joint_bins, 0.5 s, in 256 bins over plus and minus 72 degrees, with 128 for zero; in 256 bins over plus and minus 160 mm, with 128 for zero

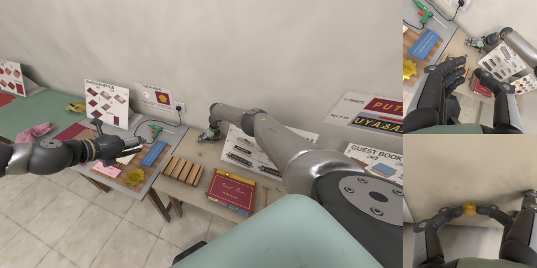R joints 70 27 -100 32 -55 1 41, 685 -390 2, 17 -6 -98, 52 85 4, 21, tips 0 -21 128, 23 98 133, 0 18 130, -23 93 137. L joints 95 55 -95 128 -36 -11 -127, 525 24 361, 41 -68 -60, -41 -73 55, 16, tips 0 18 144, 23 -16 147, 0 -16 147, -23 -16 146. Torso joints 830. Base. Head -26 46. Camera 128 -35 757, 62 -30 -72, -44 -90 0

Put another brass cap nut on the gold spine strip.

136 141 134 153 119 118 135 13 128 129 128 128 123 131 128 127 128 128 128 127 128 128 128 128 128 128 128 33 128 128 128 128 128 128 128 128 128 128 128 128 128 128 128 128 128 128
